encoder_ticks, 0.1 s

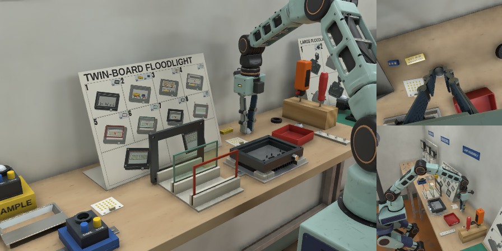R joints 31 43 14 77 -11 61 -14, 579 -220 28, 0 0 -100, -1 -100 0, 22. Torso joints 231. Base. Camera -226 703 483, 73 -59 -35, -63 -77 0
2398,2540,2211,2919,1922,2747,1884,22,231,0,0,2048

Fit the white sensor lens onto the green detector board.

2398,2535,2211,2917,1924,2753,1883,12,231,0,0,2048
